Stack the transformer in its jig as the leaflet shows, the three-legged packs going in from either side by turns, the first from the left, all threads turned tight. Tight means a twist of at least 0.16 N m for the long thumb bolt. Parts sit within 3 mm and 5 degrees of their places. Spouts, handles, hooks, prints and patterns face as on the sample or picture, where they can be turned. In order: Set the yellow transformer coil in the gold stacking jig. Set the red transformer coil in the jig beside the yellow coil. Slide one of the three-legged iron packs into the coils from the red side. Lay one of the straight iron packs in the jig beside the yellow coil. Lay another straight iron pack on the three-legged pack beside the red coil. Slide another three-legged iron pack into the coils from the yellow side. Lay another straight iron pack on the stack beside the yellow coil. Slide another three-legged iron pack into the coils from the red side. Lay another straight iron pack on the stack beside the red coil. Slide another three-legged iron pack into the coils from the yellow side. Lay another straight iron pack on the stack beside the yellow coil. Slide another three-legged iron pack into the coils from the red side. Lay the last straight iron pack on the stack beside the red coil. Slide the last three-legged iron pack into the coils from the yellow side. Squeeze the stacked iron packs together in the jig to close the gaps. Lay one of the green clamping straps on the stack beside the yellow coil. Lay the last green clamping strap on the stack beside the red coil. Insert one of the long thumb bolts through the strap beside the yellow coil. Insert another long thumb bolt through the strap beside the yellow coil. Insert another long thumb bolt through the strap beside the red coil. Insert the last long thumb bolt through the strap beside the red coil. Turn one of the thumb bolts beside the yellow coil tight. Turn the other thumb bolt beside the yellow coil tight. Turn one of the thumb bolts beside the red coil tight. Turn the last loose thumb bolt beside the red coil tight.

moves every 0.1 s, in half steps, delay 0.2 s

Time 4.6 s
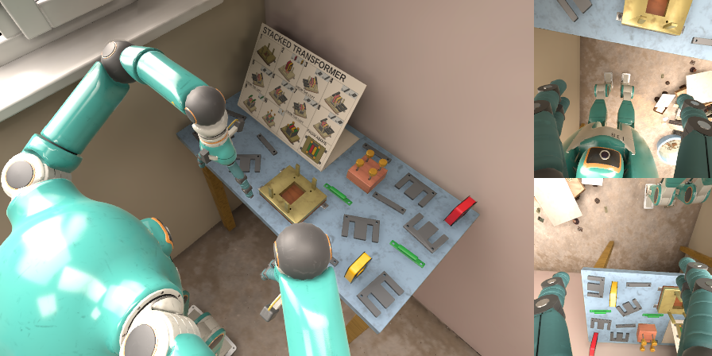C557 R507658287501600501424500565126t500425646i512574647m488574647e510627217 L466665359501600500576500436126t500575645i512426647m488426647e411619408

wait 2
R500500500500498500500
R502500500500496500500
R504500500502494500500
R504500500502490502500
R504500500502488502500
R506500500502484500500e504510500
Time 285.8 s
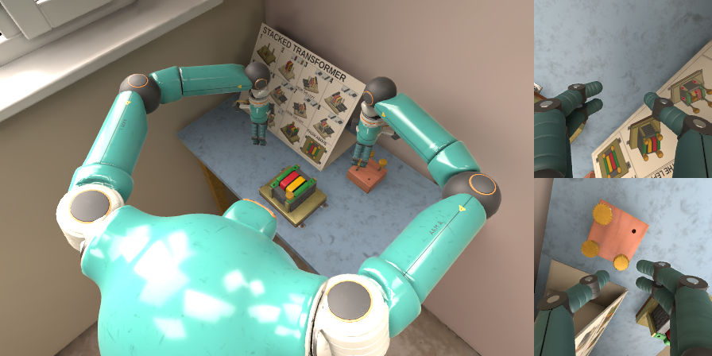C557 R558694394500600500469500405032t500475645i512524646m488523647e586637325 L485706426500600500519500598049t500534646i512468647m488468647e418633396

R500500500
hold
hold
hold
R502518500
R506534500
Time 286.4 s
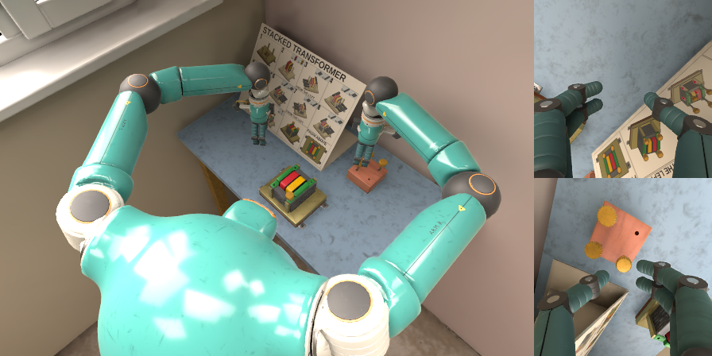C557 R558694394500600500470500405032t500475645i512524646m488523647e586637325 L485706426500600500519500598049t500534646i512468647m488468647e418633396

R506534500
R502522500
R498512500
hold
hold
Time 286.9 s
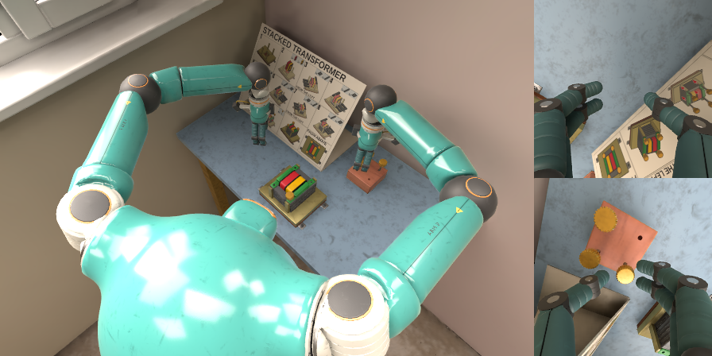C557 R559701394500600500470500405032t500475645i512524646m488523647e586640325 L485706426500600500519500598049t500534646i512468647m488468647e418633396

Rt500504500i500497500m500495500
Ri500496500
Rt500504500m500495500
Rt500504500i500496500m500494499
Rt500504500i500496500m500495500
Rt500504500i500496500m500495500
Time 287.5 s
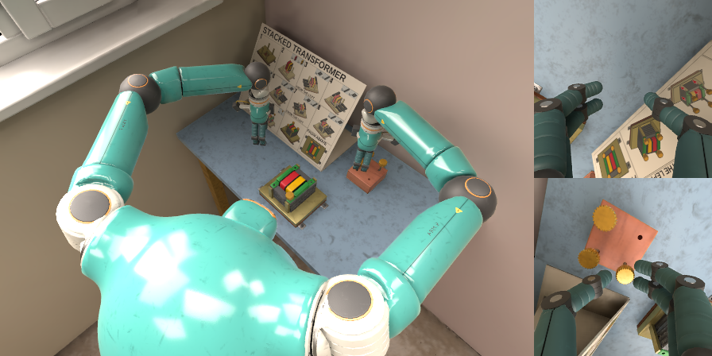C557 R559701395500600500470500405024t500479645i512520646m488519647e586640325 L485706426500600500519500598049t500534646i512468647m488468647e418633396

Rt500504500i500496500m500501500
Rt500499500i500496500
Ri500496500m500501499
Ri500496500
Ri500499500
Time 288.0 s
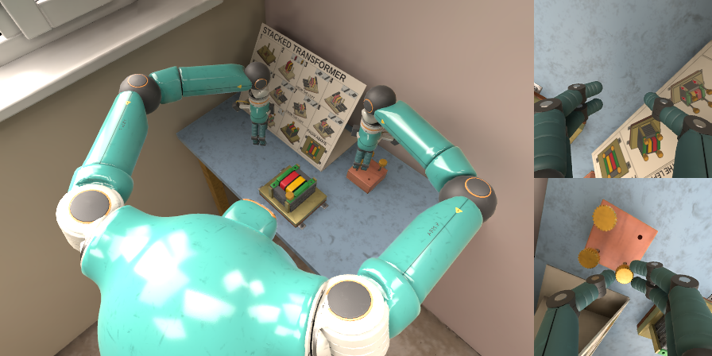C557 R559701395500600500470500405017t500482646i512516646m488517647e586640325 L485706426500600500519500598049t500534646i512468647m488468647e418633396

Rt500504499i500499499m500498499
hold
hold
Rt500502499m500499500
Rt500498500i500503500m500502500
Rt500494500i500508500m500506500
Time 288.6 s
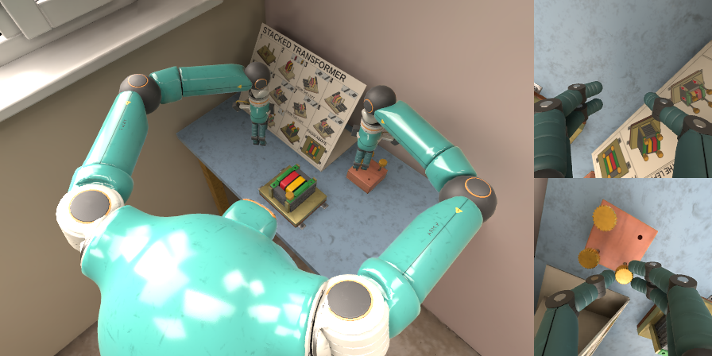C557 R559701395500600500470500405017t500482645i512515646m488517646e586640325 L485706426500600500519500598049t500534646i512468647m488468647e418633396

Rt500493501i500509501m500507501
hold
hold
Rt500499500m500501500
hold
hold
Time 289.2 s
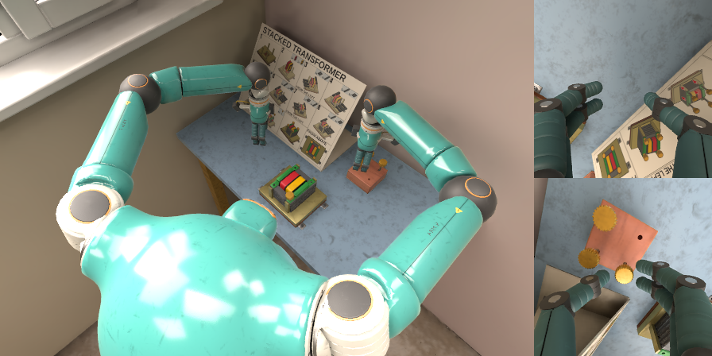C557 R559701395500600500470500405032t500475646i512523647m488524647e586640325 L485706426500600500519500598049t500534646i512468647m488468647e418633396

R500486500
R500470500
R500464500
R500470500
R502480500
hold
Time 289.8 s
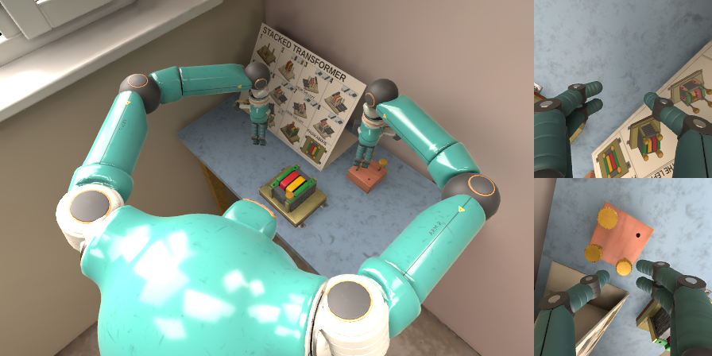C557 R559694395500600500470500405032t500475646i512524647m488524647e586637325 L485706426500600500519500598049t500534646i512468647m488468647e418633396

hold
hold
R500520500
R500538502
R500538502
R500524500
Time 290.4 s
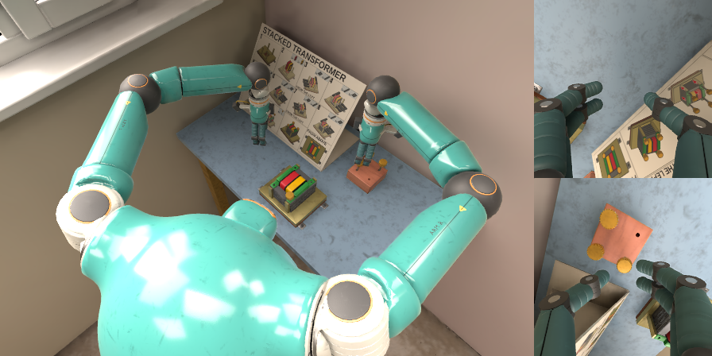C557 R559696395500600500470500405032t500475646i512524647m488524647e586638325 L485706426500600500519500598049t500534646i512468647m488468647e418633396

R500514500
hold
R500500500
Rt500505500i500495500m500496500
Ri500494500m500495500
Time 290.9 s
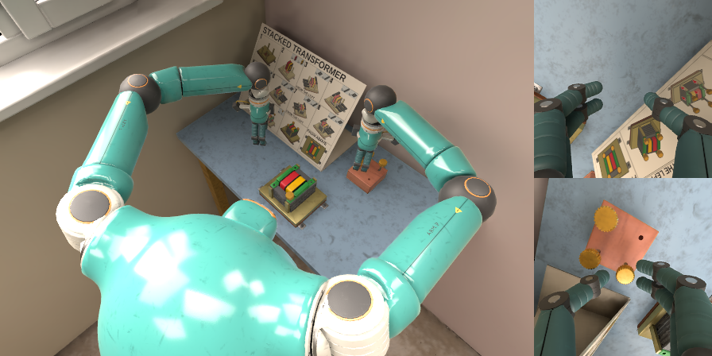C557 R559701395500600500470500405032t500475646i512524647m488524647e586640325 L485706426500600500519500598049t500534646i512468647m488468647e418633396

Rt500506500m500495500
Rt500506500i500494500m500495500
Rt500505500i500494500m500495500
Rt500505500i500494500m500495500
Rt500501500i500494500m500499500
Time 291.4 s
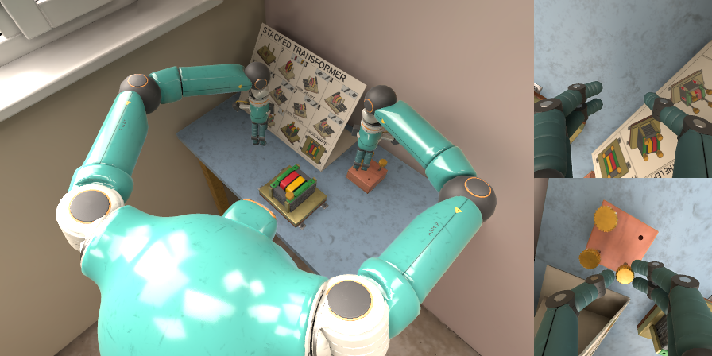C557 R559701395500600500470500405018t500482646i512517647m488518647e586640325 L485706426500600500519500598049t500534646i512468647m488468647e418633396

Rt500504499i500497499m500497499
Rt500506497i500497498m500496498
hold
Rt500507498i500495498m500495499
hold
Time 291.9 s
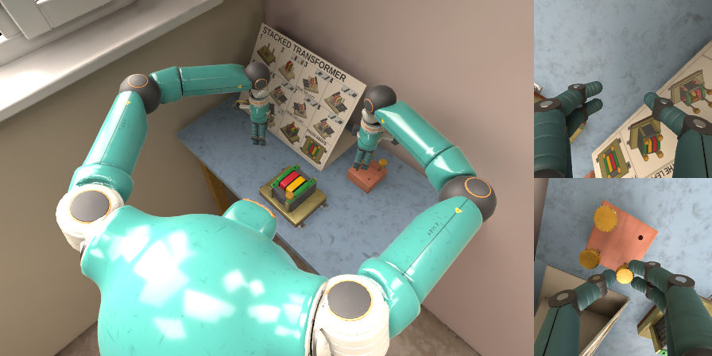C557 R559701395500600500470500405015t500484645i512515647m488517647e586640325 L485706426500600500519500598049t500534646i512468647m488468647e418633396

hold
R498490500
R494480500
R496464500
R498452500
R494442498500498500500
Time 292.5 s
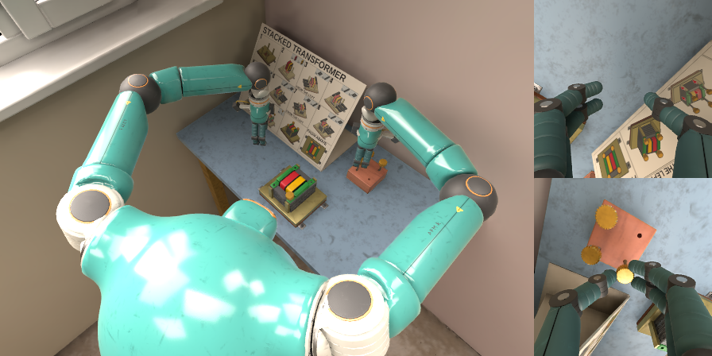C557 R559698395500600500470500405015t500484646i512515647m488517647e586639325 L485706426500600500519500598049t500534646i512468647m488468647e418633396

R486444493500496500500
R457456480500488500500
R424470466500480498500
R408478457500476498500
R406478455500476500500
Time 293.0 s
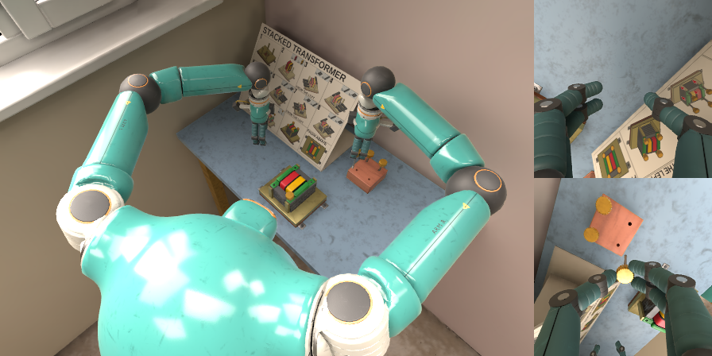C557 R549684390501600500478501402015t500484646i512515647m488517647e586632325 L485706426500600500519500598049t500534646i512468647m488468647e418633396

R406478455500476500500
R410478457500476500500
R422480463500480502500e479484521
R440486471500486502500
R467492484500492500500m500494498
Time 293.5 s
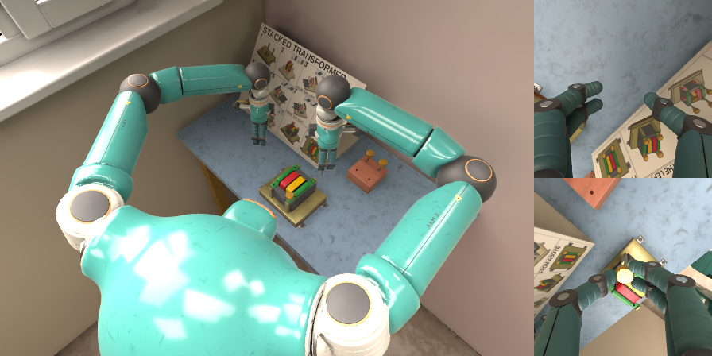C557 R525678379501600502500502400015t500484646i512515647m488517647e581629330 L485706426500600500519500598049t500534646i512468647m488468647e418633396

hold
hold
hold
R502508508504500498500
R503514514506498496500
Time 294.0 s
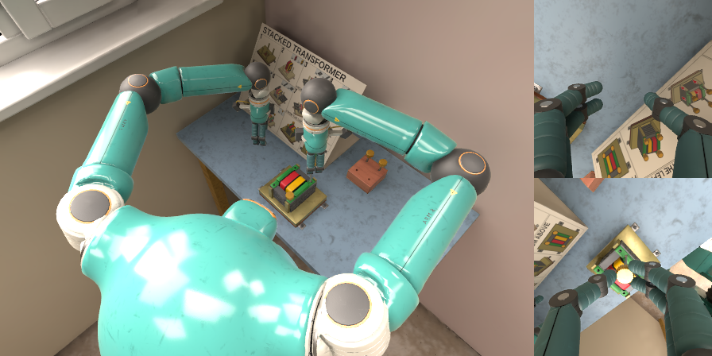C557 R521677377501600502504502400015t500484646i512514647m488517647e579628332 L485706426500600500519500598049t500534646i512468647m488468647e418633396

R501518510
R500516504502500500500
R500512500
R502508498
R502506498
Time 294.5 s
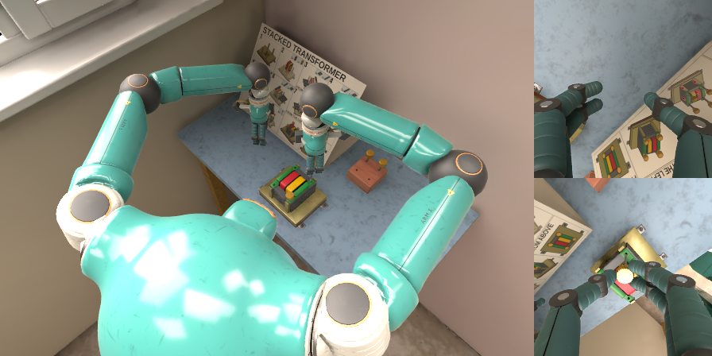C557 R521681379502600505504505400015t500484646i512514647m488517647e579629332 L485706426500600500519500598049t500534646i512468647m488468647e418633396

R502504498
R502506500
R500508500
hold
hold
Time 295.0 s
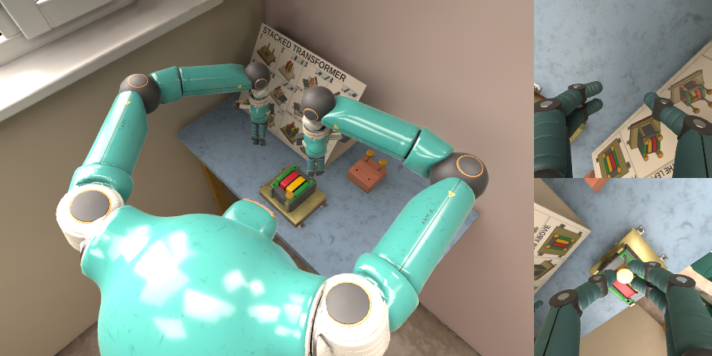C557 R521683379502600505504505400015t500484646i512514647m488517647e580631331 L485706426500600500519500598049t500534646i512468647m488468647e418633396

hold
R500510500
R500520500
R500526500
R500524500
R500514500
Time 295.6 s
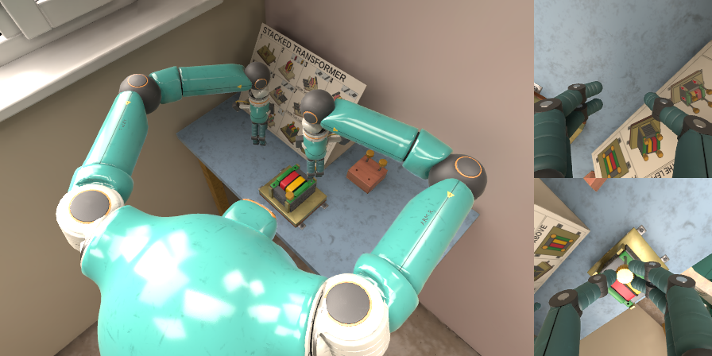C557 R521685379503600505504505400015t500484646i512514647m488517647e580632331 L485706426500600500519500598049t500534646i512468647m488468647e418633396

hold
R500500500
hold
R500502500
R500510500
R500518500
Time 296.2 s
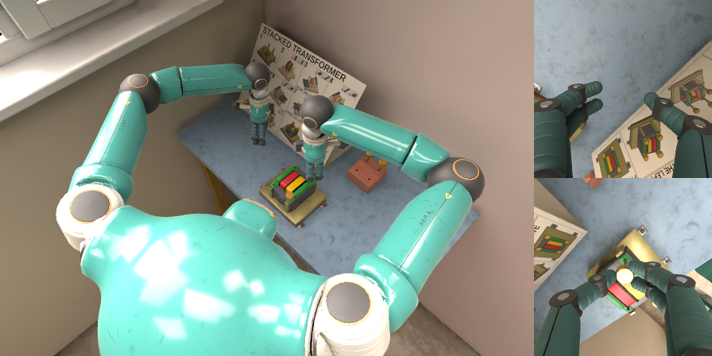C557 R521689379502600505504505400015t500484646i512514647m488517647e580634331 L485706426500600500519500598049t500534646i512468647m488468647e418633396

R500522500
R500520500
R500516500
R500512500
R500510500
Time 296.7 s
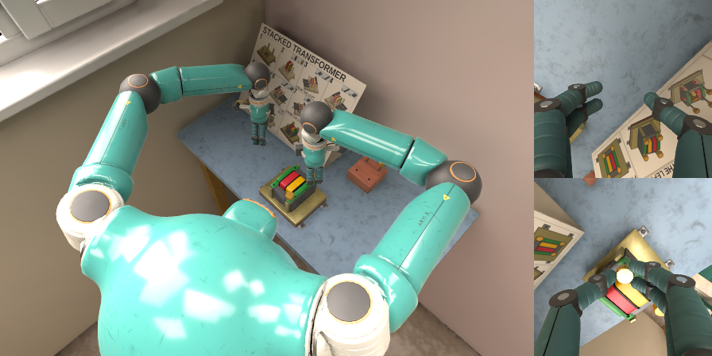C557 R521694379503600505504505400015t500484646i512514647m488517647e580637331 L485706426500600500519500598049t500534646i512468647m488468647e418633396

R500510500t500505498i500497499m500495498
Rt500502500i500499500m500498500
R500504500t500499500i500501500m500501500
Rt500498500i500502500m500503500
Rt500497500i500504500m500504500
Rt500495500i500505500m500505500
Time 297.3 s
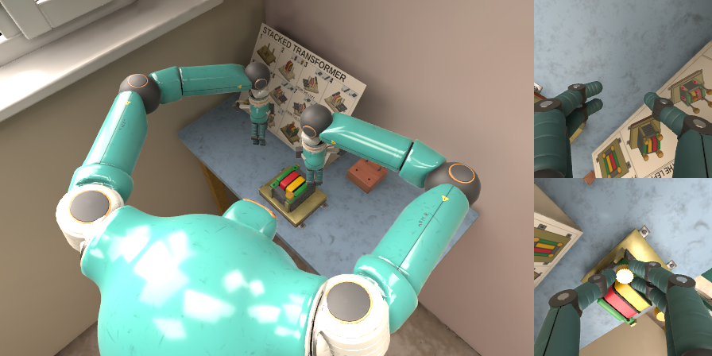C557 R521695379503600505504505400016t500483646i512515647m488517647e580638331 L485706426500600500519500598049t500534646i512468647m488468647e418633396

Rt500495500i500506500
Rt500497499m500501499
Ri500502499
hold
hold
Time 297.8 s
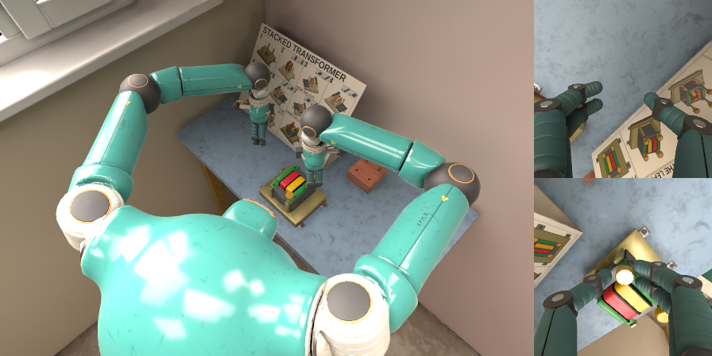C557 R521696379503600505504505400027t500478645i512521646m488521646e580638331 L485706426500600500519500598049t500534646i512468647m488468647e418633396

hold
R500482500498500500500t500498500i500502500m500502500
R500464502496500502500
R500456502496500502500
R502458502496500502500
R502458502496500504500
R500462502496500504500
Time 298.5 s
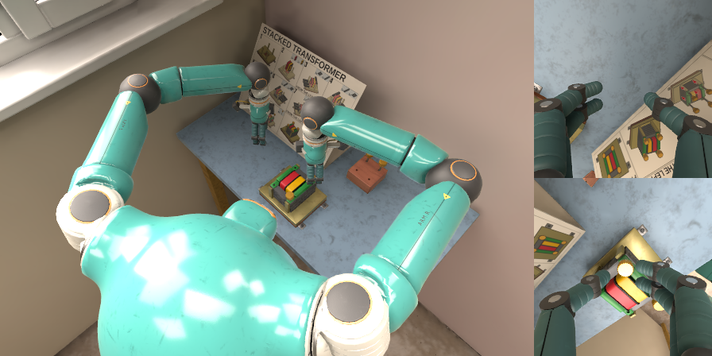C557 R521689379502600502504502400030t500476646i512523646m488523646e579634332 L485706426500600500519500598049t500534646i512468647m488468647e418633396

R500476500
hold
hold
hold
R500522500
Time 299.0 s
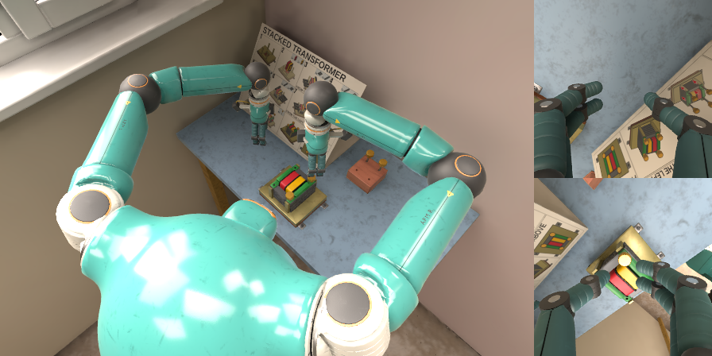C557 R521682379500600500504500400031t500476646i512523646m488523646e579631332 L485706426500600500519500598049t500534646i512468647m488468647e418633396

R500544500
R500552500
R500548500
R500538500
R500524500
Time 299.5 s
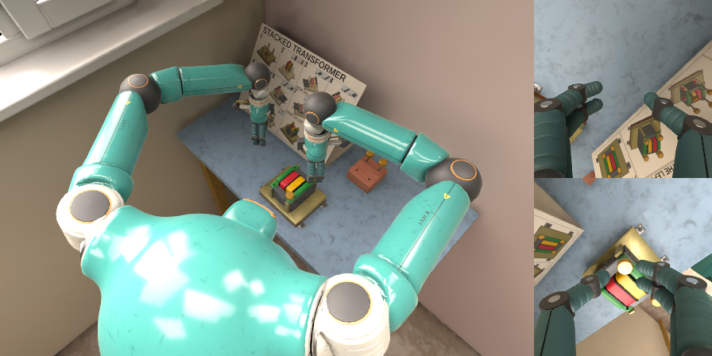C557 R521691379500600500504500400031t500476646i512523646m488523646e579635332 L485706426500600500519500598049t500534646i512468647m488468647e418633396

R500512500
hold
hold
Rt500504500i500497500m500496500
Rt500505500i500496500m500495500
Rt500505500
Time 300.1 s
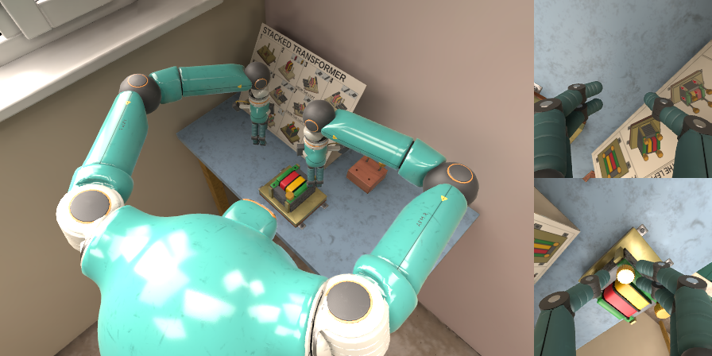C557 R521695379500600500504500400030t500476646i512523646m488523646e579638331 L485706426500600500519500598049t500534646i512468647m488468647e418633396

Rt500505500i500496500m500495500
Rt500505500i500496500m500495500
Rt500505500i500496500m500495500
Rt500501500i500496500m500498500
Ri500496501m500500499
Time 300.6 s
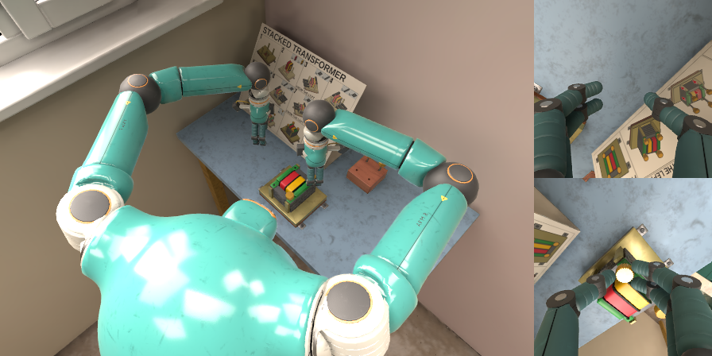C557 R521695379500600500504500400017t500483646i512517646m488517647e579638331 L485706426500600500519500598049t500534646i512468647m488468647e418633396

Rt500504499i500499500m500497499
Rt500509497i500497498m500494498
Rt500510496i500496497m500493498
Ri500495498
Rt500508497m500493498
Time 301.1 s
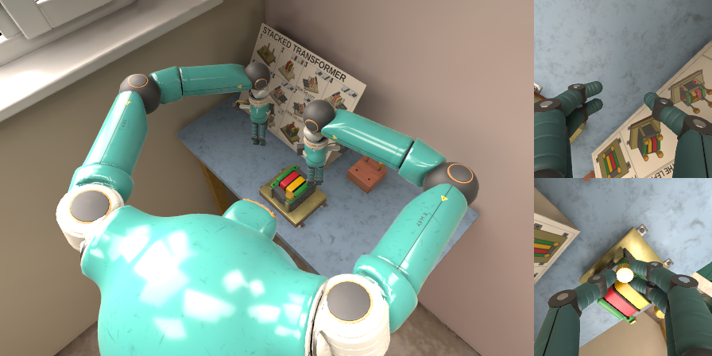C557 R521695379500600500504500400015t500484646i512516646m488516647e579638331 L485706426500600500519500598049t500534646i512468647m488468647e418633396

hold
Ri500494498
hold
R500502500
R502504498t500508497i500494498m500492498
R502504500
R502504502t500509497
R498506502t500510496i500493498m500491497
Rt500511496i500492498
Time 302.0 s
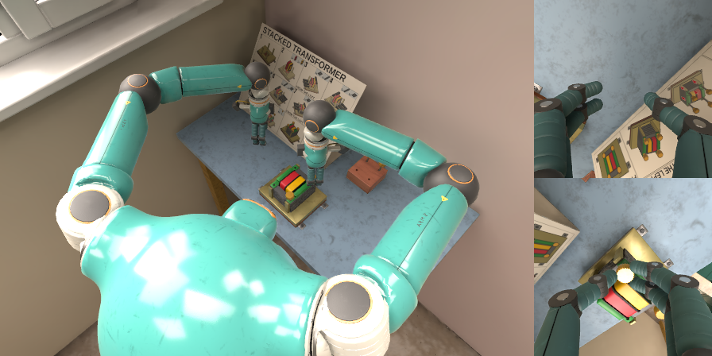C557 R522696379500600500504500400014t500485645i512516646m488516647e579638331 L485706426500600500519500598049t500534646i512468647m488468647e418633396

R498506500
R500506498
hold
R502508498
hold
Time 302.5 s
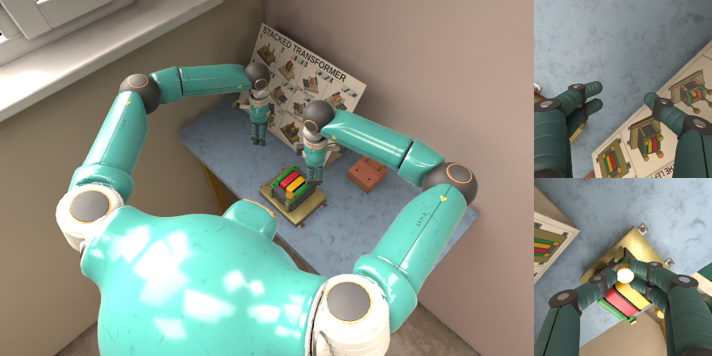C557 R521696379500600500504500400014t500485645i512516646m488515646e579638332 L485706426500600500519500598049t500534646i512468647m488468647e418633396

R502508500
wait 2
R504506500
R504502500
hold
R498504502
hold
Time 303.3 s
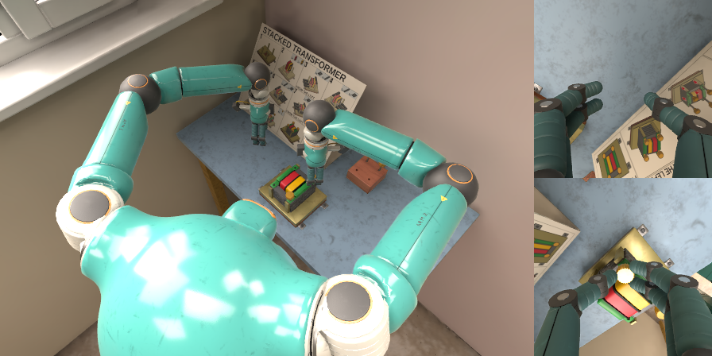C557 R522696379500600500504500400014t500485645i512516646m488515646e579638331 L485706426500600500519500598049t500534646i512468647m488468647e418633396

R498506498
R500506496
R502506496
R504508498
R504508500
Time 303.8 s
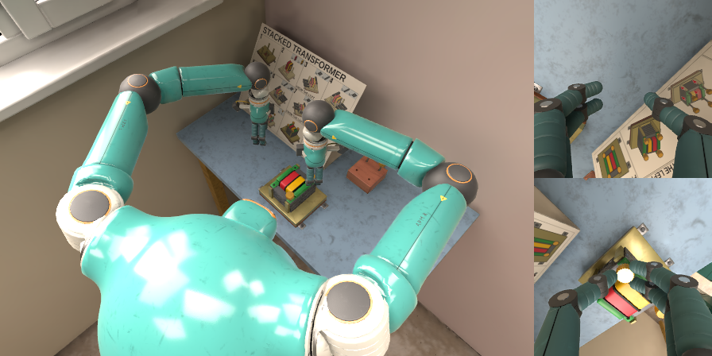C557 R521696379500600500504500400014t500485645i512516646m488515646e579638332 L485706426500600500519500598049t500534646i512468647m488468647e418633396

hold
R500508500
hold
R500508500
hold
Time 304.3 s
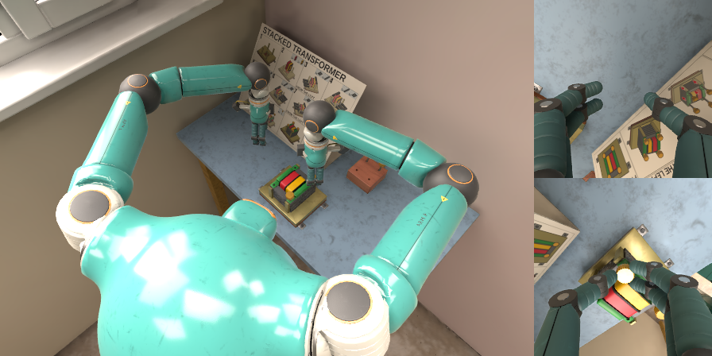C557 R521696379500600500504500400014t500485645i512516646m488515646e579639331 L485706426500600500519500598049t500534646i512468647m488468647e418633396

hold
R502506502
R502502504
R500502502
R496504498
R496504496
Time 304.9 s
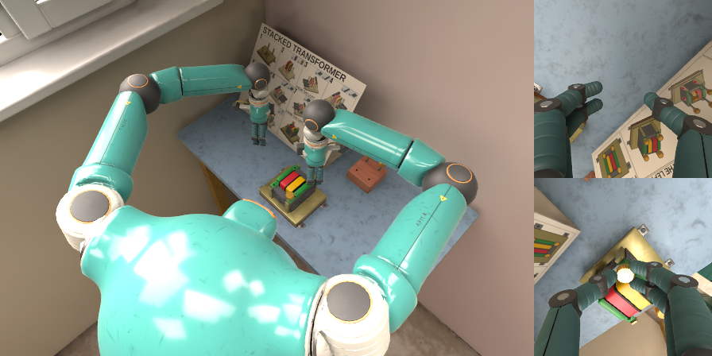C557 R521696380500600500504500400014t500485645i512516646m488515646e579638332 L485706426500600500519500598049t500534646i512468647m488468647e418633396

R500506494
R504506496
R506506498
R506508502
R504508504
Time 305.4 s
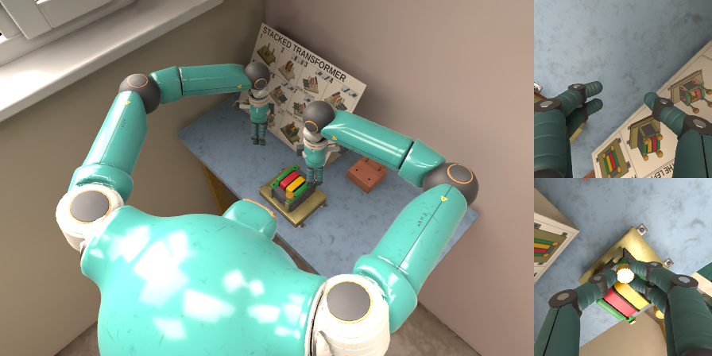C557 R521696379500600500504500400014t500485645i512516646m488515646e579638331 L485706426500600500519500598049t500534646i512468647m488468647e418633396

R500508502
R498508500
hold
R500508498
hold
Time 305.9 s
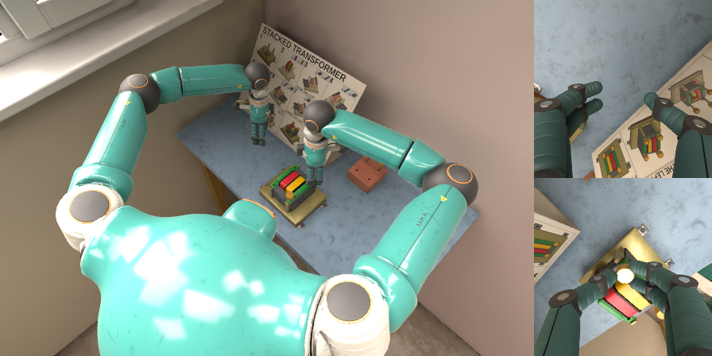C557 R521696379500600500504500400014t500485645i512516646m488515646e579639331 L485706426500600500519500598049t500534646i512468647m488468647e418633396

hold
R500506502
R498502504
R498502500
R498504494
R502504494
R506506496
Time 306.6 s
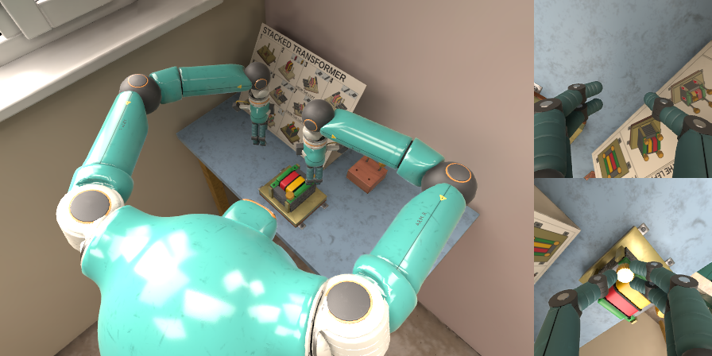C557 R521696380500600500504500400014t500485645i512516646m488515646e579638332 L485706426500600500519500598049t500534646i512468647m488468647e418633396

R508506500
R506506504
R500508506
R496508504
R498508500
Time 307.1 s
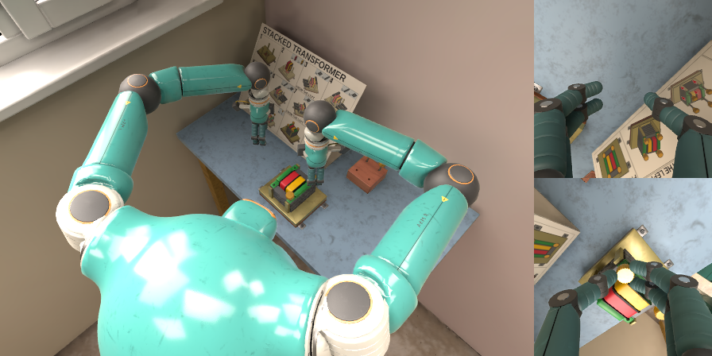C557 R522696380500600500504500400014t500485645i512516646m488515646e579639331 L485706426500600500519500598049t500534646i512468647m488468647e418633396

R500508496
R502508496
Rt500510496i500492497
hold
hold
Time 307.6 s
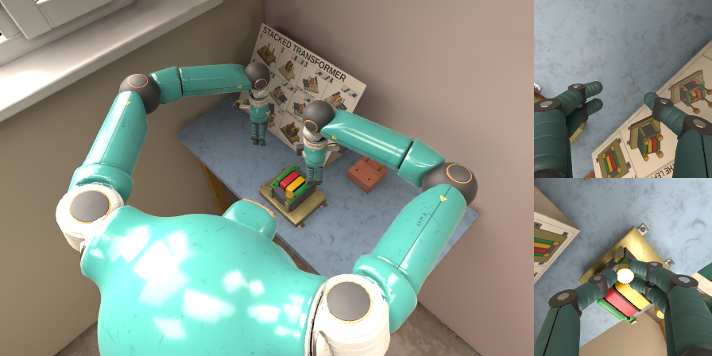C557 R521696379500600500504500400014t500485645i512516646m488515646e579639332 L485706426500600500519500598049t500534646i512468647m488468647e418633396

R500504500t500505498i500496499m500496499
R500500500t500501500i500500501m500500501
Rt500499500i500502500m500502500
Rt500498500i500503500m500503500
Rt500496500i500504500m500504500
Ri500504500m500504500
hold
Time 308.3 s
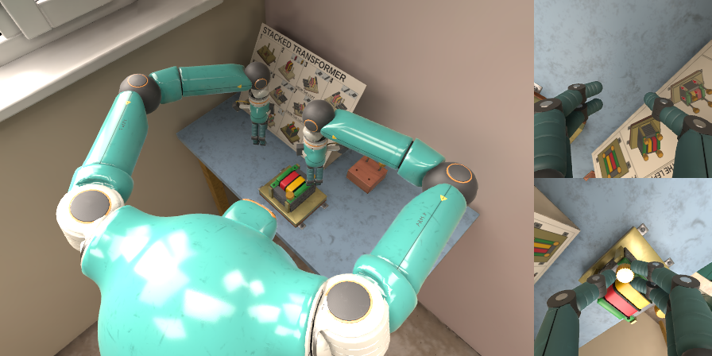C557 R521696379500600500504500400018t500482646i512517646m488517647e579638332 L485706426500600500519500598049t500534646i512468647m488468647e418633396

Rt500498500i500501500
R500498500t500496500i500503500m500503500
R500488500t500488500i500511501m500511500
R500478500t500480500i500519501m500519500
R498476500500496500500t500475500i500525500m500525500
R496480500500492500500t500473500i500528500m500528500
